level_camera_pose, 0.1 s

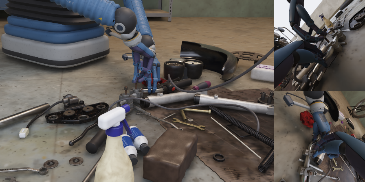R 9 344 1001, -11 99 -4, 82 12 56, 7, tips 13 29 144, 24 53 141, 6 50 141, -9 32 64. L 65 408 1051, 8 90 -44, -18 44 88, 19, tips 15 -25 145, 24 -60 143, 7 -58 142, -9 -36 58. Camera 442, 1 37 93, 100 -3 0
R502586500489599496582512556007t500500500i500500500m500500500r500500500 L516602513508590456482544588019t500500500i500500500m500500500r500500500

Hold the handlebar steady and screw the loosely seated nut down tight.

R502586501487599499596513525000t503515499i499494498m500495497r500501498 L516602513508590457483544588003t498475498i498515494m500510496r500501500
